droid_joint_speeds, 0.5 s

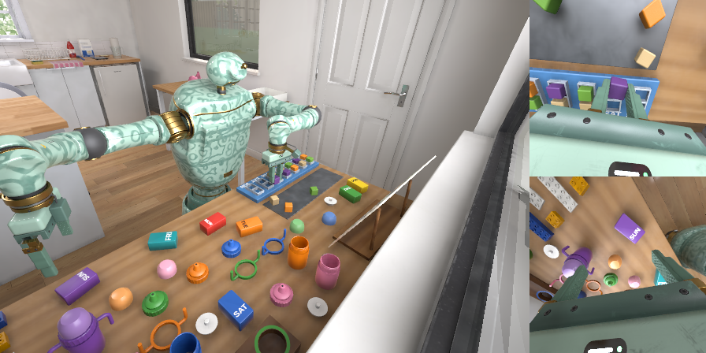R joints 147 78 -113 49 -148 138 -145, 416 -709 983, 1 1 -100, -87 49 0, 110. L joints 107 9 -85 98 130 -117 118, 471 -25 882, 1 0 -100, -17 -99 0, 27. Torso joints 179. Base. Camera 992 -730 1411, -54 66 -51, 76 65 4

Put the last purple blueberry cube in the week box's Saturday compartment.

[0.01, 0.00, 0.00, 0.00, 0.00, 0.00, 0.00, 0.00, 0.12, 0.03, -0.11, 0.49, 0.01, 0.21, 0.60, 0.81, -0.001, 0.000, 0.000, 0.000]
